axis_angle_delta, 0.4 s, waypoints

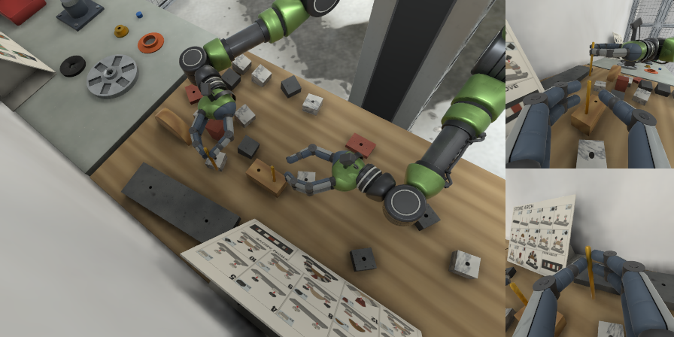R 529 -163 153, 83 55 -9, 55 -84 0, 4, tips 0 -11 146, 12 10 147, -12 10 147. L 435 1 115, 55 -83 -9, -83 -55 0, 25, tips 0 22 146, 12 -21 147, -12 -21 147. Base. Camera 649 176 739, -23 -36 -91, -66 74 -13

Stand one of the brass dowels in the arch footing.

right position: 0.2 0.4 -1.1; rotation: -0.77 -0.43 0.48 19.3; gripper: 0.0; thumb: 0.0 0.5 -0.1; index: 0.0 -0.4 -0.1; middle: 0.0 -0.4 -0.1
left position: -0.2 0.4 -1.4; rotation: 0.04 1.00 0.00 0.1; gripper: 2.6; thumb: 0.0 0.0 0.0; index: 0.0 0.0 0.0; middle: 0.0 0.0 0.0
base: 0.0 0.0 0.0
